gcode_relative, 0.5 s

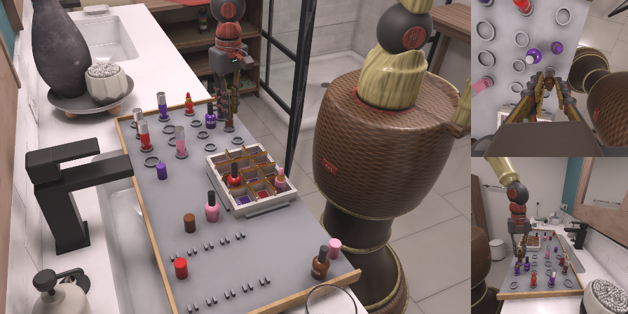R 420 -203 91, 0 0 -100, -99 -11 0, 22. Base. Camera 874 585 648, -40 -67 -63, -86 52 0

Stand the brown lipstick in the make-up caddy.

G91 G1 X13.2 Y100.0 Z33.5 A-0.1 B-0.2 C-6.0 S17.1
